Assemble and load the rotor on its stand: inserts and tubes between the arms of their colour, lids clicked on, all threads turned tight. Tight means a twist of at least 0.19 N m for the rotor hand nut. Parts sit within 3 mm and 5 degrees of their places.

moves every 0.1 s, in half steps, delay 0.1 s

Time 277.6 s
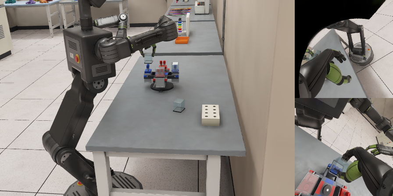C522 R492631750498600499402499518039t515518624i524572625m507572625r490543556l478542551e519583675 L445638810500600500517500598055t515488624i524419625m506418626r490460566l478461559e382597813

R496508512
hold
hold
hold
hold
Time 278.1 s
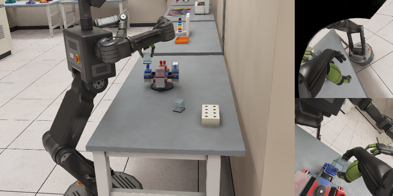C522 R491634755499600499401499516039t515518624i524572625m507572625r490543556l478542551e517584680 L445638809500600500517500598055t515488624i524419625m506418626r490460566l478461559e382597813

R499498496
R500498493
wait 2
R498498497
hold
R498504497
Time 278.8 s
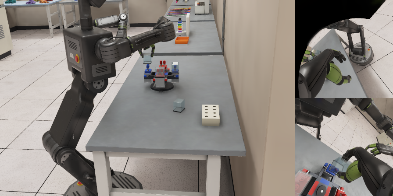C522 R491634754499600499401499516039t515518624i524572625m507572625r490543556l478542551e517584680 L445638809500600500517500598055t515488624i524419625m506418626r490460566l478461559e382597813

R498512497502500499500
R498522497503500498500
R498528497
R499530496
R499532496
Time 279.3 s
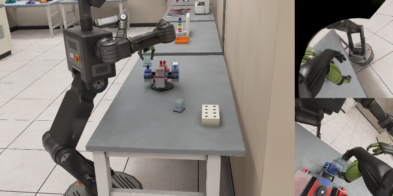C522 R490638754500600501401500516039t515518624i524572625m507572625r490543556l478542551e518587679 L445638810500600500517500598055t515488624i524419625m506418626r490460566l478461559e382597813

R498528497e499514506
R498522497e498510508
R498520497e498512508
R499522496e499512506
R501522497
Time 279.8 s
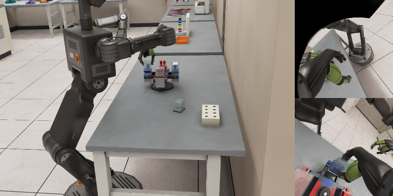C522 R490646754500600501401500516039t515518624i524572625m507572625r490543556l478542551e518591679 L445638810501600500517500598055t515488624i524419625m506418626r490460566l478461559e382597813

R499518498
R498518497
R499524496
R501528497
R501532497
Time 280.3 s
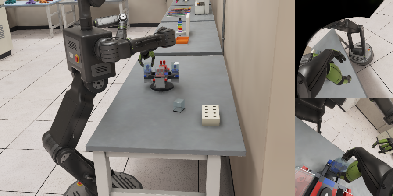C522 R490649754500600502401500517039t515518624i524572625m507572625r490543556l478542551e518592680 L445638809501600500517500598055t515488624i524419625m506418626r490460566l478461559e382597813

R501532494
hold
R502526496
R502516496
R501508494
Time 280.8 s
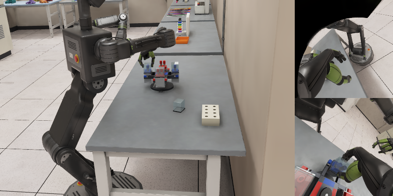C522 R490650754500600502401500517039t516518624i524572625m507572624r490543556l478542551e518593680 L445638809501600500517500598055t515488624i524419625m506418626r490460566l478461559e383597813

R501502494
R501498494
hold
R499500496
hold
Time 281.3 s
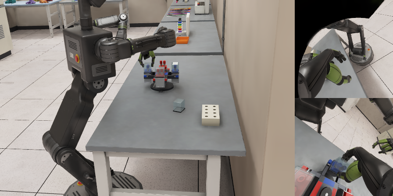C522 R490649754500600501401500516039t516518624i524572625m507572625r490543556l478542551e518593680 L445638810500600500517500598055t515488624i524419625m506418626r490460566l478461559e382597813

hold
Rt504545483i498477493m498478491
Rt501522495i499489498m499489497
R499498496t500499500i500501500m501500500
Rt500498500i500503500m501502500
Rt500496500i500505500m500504500
R499496498t500489499i500513500m500513500r500498502l500499501
R498478497t500487499i500514500m499517500r500498506l500500503e497488507
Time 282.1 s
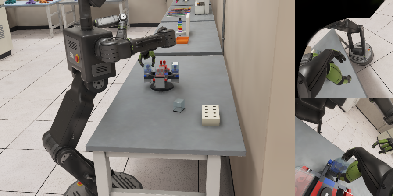C522 R490649754500600501401500517048t515513624i524577625m507576625r490543556l478542551e518593679 L445638810500600500517500598055t515488624i524419625m506418626r490460566l478461559e382597813

R500460493t500493500i500508500m499510500r500500505l500499503e499476498
R511454466500502500500t500499500m499502500r500500503l501497504e512472471
R523458437500504500500t500502500r500500502l501498504e524476439
R536472409500506500500t500502500r500500502l501499503e531484413
R545488390499508503500r500500502e532492391
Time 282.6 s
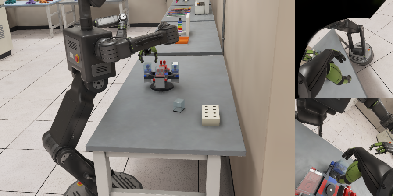C522 R494639745500600501402500518067t515505624i524588625m506588625r490541562l478539557e521587672 L445638810501600500517500598055t515488624i524419625m506418626r490460566l478461559e382597813

R546496384499510503500r500500502l500500502e525498388
R545498382498512501500r500500502e516502385
R544500385498512501500e506506384
R543500386500512500500r500499501e495502386
R544500385499512498500
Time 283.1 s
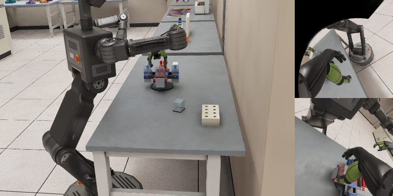C522 R508639714499600501404499529066t515506624i524588625m506588625r490541565l478539559e528586639 L445638809501600500517500598055t515488624i524419625m506418626r490460566l478461559e382597813

R546502384498512501500
R546506387498512501500
R544514385498512501500e466510408
R544524388498512501500
R543534393498512501500
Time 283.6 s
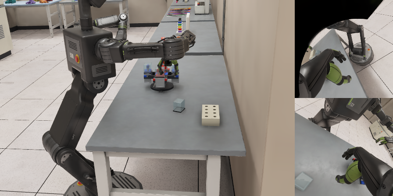C522 R521642683499600501408499540066t515506624i524587625m506588625r490540566l478539559e521589609 L445638809500600500517500598055t515488624i524419625m506418626r490460566l478461559e382597813

R536548405497510499500
R531558420499508498500
R522562443500506500500
R514564462497506499500
R507554481
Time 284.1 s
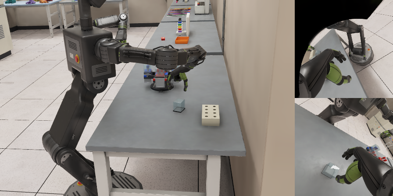C522 R530657661499600501412499548066t515506624i524587625m506588625r490540566l478539559e513595594 L445638809500600500517500598055t515488624i524419625m506418626r490460566l478461559e383597813

R502542492499502498500e504506502
R498522497e504498502
hold
R497498499
hold
hold
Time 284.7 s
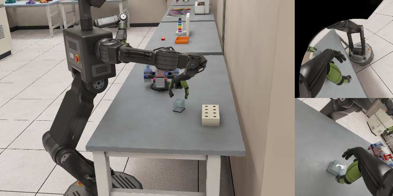C522 R531665659500600500413500549066t515506624i524587625m506588625r490540566l478539559e512597594 L445638809500600500517500598055t515488624i524419625m506418626r490460566l478461559e383597813

hold
R498498501
R497498502
R498498501
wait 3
R497510499t500506500i500495500m500495500
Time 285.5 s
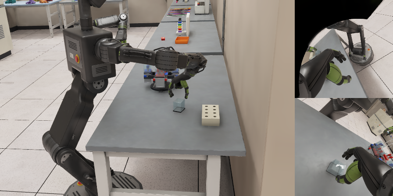C522 R531665660500600500413500549066t515506624i524587625m506588625r490540566l478539559e513597594 L445638809500600500517500598055t515488624i524419625m506418626r490460566l478461559e383597813

R496524501501502502500
R497534499t500506500i500495500m500495500
R499536498t500505500i500495500m500495500
R499528498t500505500i500495500m500495500
R497514499i500495500m500495500
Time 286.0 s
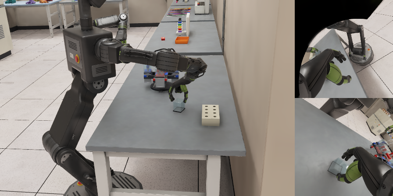C522 R530672660499600500413499550053t515513624i524581625m506581625r490540566l478539559e513599595 L445638809500600500517500598055t515488624i524419625m506418626r490460566l478461559e383597813

Rt500504500i500495500m500495500
Rt500504500i500495500m500495500
Rt500504500i500495500m500495500
Rt500508499i499496499m500496499
Rt502528493i498487497m500488496r500500498l501501498
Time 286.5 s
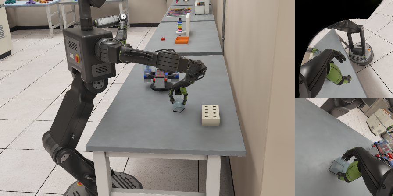C522 R530674660499600500413499550043t515516624i524574626m506574626r490540566l478539559e514600595 L445638809500600500517500598055t515488624i524419625m506418626r490460566l478461559e383597813

Rt504544484i498479494m500480492r500500497
Rt505548480i498476493m499478491l501501497
R499494498t505548479i497474492m499475490r500500497
R500478500499502498500t506548479i497473492r500500497l500500498
R499456503499506498500l500500498
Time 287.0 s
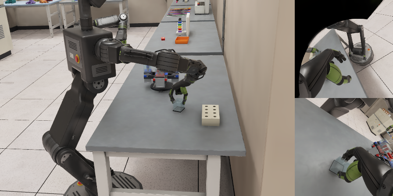C522 R530673660499600500413499550039t515519624i523574625m506574625r490540562l479540556e514600595 L445638809500600500517500598055t515488624i524419625m506418626r490460566l478461559e383597813

R495430508500510500500r500501497l500500498
R495412518500516500500
R494398535500522500500i497474492r500501497l500501498e495474496
R493394555500528500500e505472508
R491404578500532500500e515470523
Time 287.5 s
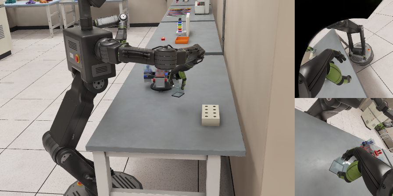C522 R530651666500600500422500563039t515519624i524573625m507574625r490541558l478541553e511595592 L445638809500600500517500598055t515488624i524419625m506418626r490460566l478461559e383597813

R486420595500534500500r500501499l500501498
R484436608500536500500
R484452615501538502500
R483468621501538502500r500501499
R484480622500538500500e533468576
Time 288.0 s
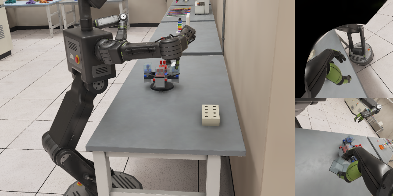C522 R526633695499600499447500585039t515519624i524573625m507574625r490542557l478542551e518587603 L445638809500600500517500598055t515488624i524419625m506418626r490460566l478461559e383598813

R484488625502538499500e530464586
R483494624502538499500e522460593
R483500624502540499500
R485498624502538499500
R485500624502536499500
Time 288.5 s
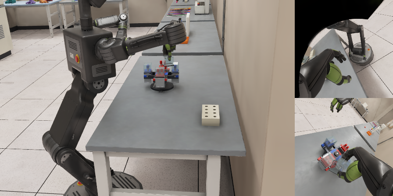C522 R521631730498600499481500598039t515519624i524573625m507574625r490543556l478542551e525577629 L445638809500600500517500598055t515488624i524419625m506418626r490460566l478461559e382597813

R484502622502534499500e489462622
R485502617502530499500e479468621
R488504606501526497500e474482610
R490506590501520497500e474496596
R494506571502514499500t507549478e475502576
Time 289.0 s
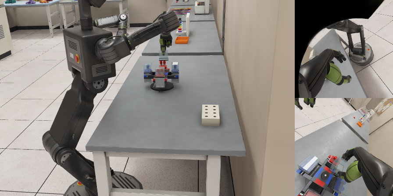C522 R516631762498600499509501600039t515519624i524573625m507574625r490543556l478542551e520569661 L445638810500600500517500598055t515488624i524419625m506418626r490460566l478461559e382597813

R497510550502510499500e481508558
R497510533502508499500
R498506516
hold
hold
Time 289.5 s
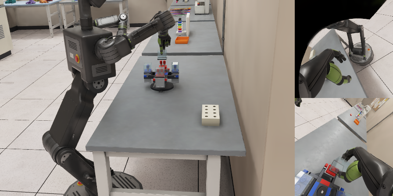C522 R515634773498600500516500599039t516519624i524573625m507573625r490543556l478542551e516569674 L445638810500600500517500598055t515488624i524419625m506418626r490460566l478461559e382597813

hold
hold
hold
R501498494
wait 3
R498502494502498499500
R499506491
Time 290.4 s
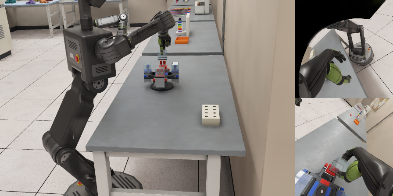C522 R515634773498600500516500599039t516519624i524573625m507573625r490543556l478542551e516570674 L445638809500600500517500598055t515488624i524419625m506418626r490460566l478461559e382597813

R500510493
R499514496
R499522496
R498528497
R499530498
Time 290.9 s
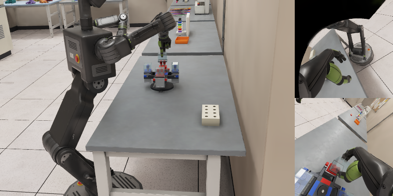C522 R515638772498600501515500599039t516519624i524573625m507573625r490543556l478542551e517571673 L445638809500600500517500598055t515488624i524419625m506418626r490460566l478461559e382597813

R499528496
R499522496
R498518497
R498520497
R499522498e500512507
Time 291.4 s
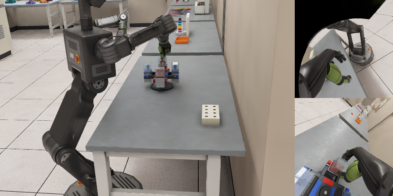C522 R515646772498600501515500599039t516519624i524573625m507573625r490543556l478542551e518575674 L445638809500600500517500598055t515488624i524419625m506418626r490460566l478461559e382597813

R499520498501498502500e499512510
R499518496e500512507
R498522494500500500500e503520505
R498526494e505524504
R499530496t505548479e505526504
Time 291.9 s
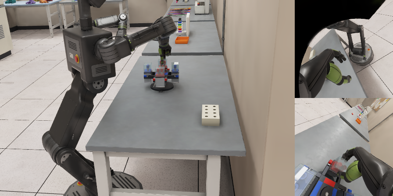C522 R515649772498600502515498599039t516519624i524573625m507573625r490543556l478542551e518577675 L445638809501600500517500598055t515488624i524419625m506418626r490460566l478461559e382597813

R499534496e505528504
hold
R500528493
R500520493
R500512493
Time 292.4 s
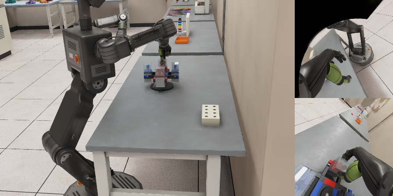C522 R515650772498600502515498599039t516519624i524573625m507573625r490543556l478542551e519580675 L445638809501600500517500598055t515488624i524419625m506418626r490460566l478461559e383597813

R498504494
R498500494
R498498494
hold
R498500494
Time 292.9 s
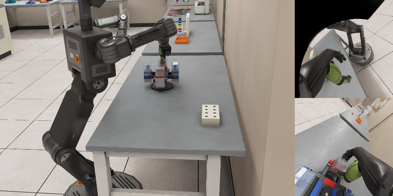C522 R515649772498600501515499599039t516519624i524573625m507573625r490543556l478542551e519579675 L445638810500600500517500598055t515488624i524419625m506418626r490460566l478461559e383597813

hold
Rt503538487i497480495m499481494
Rt501514498i499493499m500493499
R499498496t500499500i500501500m500501500
Rt500497500i501503500m500503500
Rt500496500i500505500m500505500
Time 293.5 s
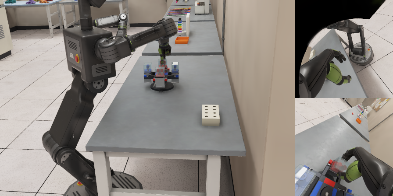C522 R515649772498600501515499599042t516517624i524574626m507574626r490543556l478542551e519579674 L445638810501600500517500598055t515488624i524419625m506418626r490460566l478461559e382597813

Rt500485499i500516499m500516499r500500503l501498504
R499494496t500479499i499522499m500523499r500499504l500499503
R498476497t500484500i499516500m499516500r500498507l501498505
R500456493t500493500m499506500r500499504l500499503
R504438473r500501503
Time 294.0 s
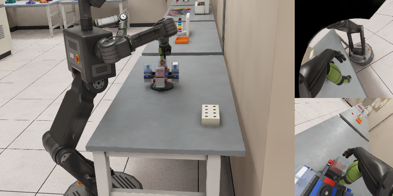C522 R515647772498600501515499599084t515497624i524597625m507597625r490541560l478540554e519578674 L445638810500600500517500598055t515488624i524419625m506418626r490460566l478461559e382597813

R509428449i500499500r500500502l500500502e506458451
R517438417
R523454389r500500502
R526472375r500500502l501500502
R529484369r500499501e508498377
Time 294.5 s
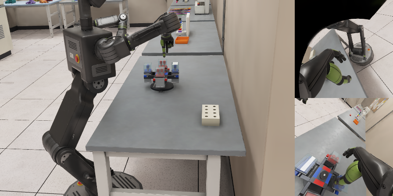C522 R519632755498600502515499599085t515496624i524597625m506597625r490541564l478539558e522569655 L445638810501600500517500598055t515488624i524419625m506418626r490460566l478461559e382597813

R528494372r500499501e499506381
R526498375e493518383
R524502379e486526387
R524502384
R522502398
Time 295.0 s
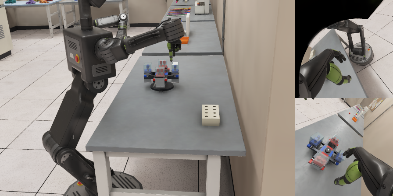C522 R527630721499600502515498599085t515496624i524597625m506597625r490540566l479539559e522572621 L445638809501600500517500598055t515488624i524419625m506418626r490460566l478461559e382597813

R518500414
R514502434497500499500
R510502450
R504500473
hold
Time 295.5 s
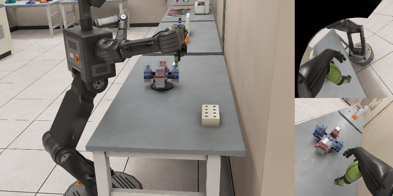C522 R533630700499600501515499599085t515496624i524597625m506597625r490540566l479539559e516580602 L445638809500600500517500598055t515488624i524419625m506418626r490460566l478461559e382597813

hold
hold
hold
hold
hold
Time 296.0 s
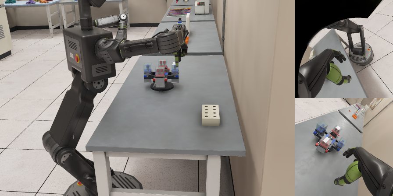C522 R533631699499600501515499599085t515496624i524597625m506597625r490540566l479539559e515580601 L445638809500600500517500598055t515488624i524419625m506418626r490460566l478461559e383597813

hold
hold
hold
hold
hold
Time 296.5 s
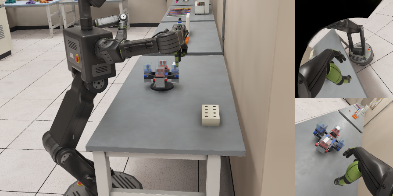C522 R533631699499600501515499599085t515496624i524597625m506597625r490540566l479539559e515580601 L445638809500600500517500598055t515488624i524419625m506418626r490460566l478461559e382597813

done
